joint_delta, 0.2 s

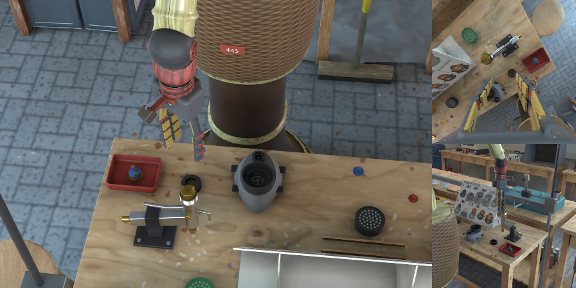R joints 3 16 39 92 1 32 -155, 559 -27 242, 0 1 -100, -48 -88 -1, 60. Torso joints 430. Camera 1411 260 1405, -59 -15 -79, -21 98 -4

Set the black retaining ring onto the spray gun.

R512514539520495429497506
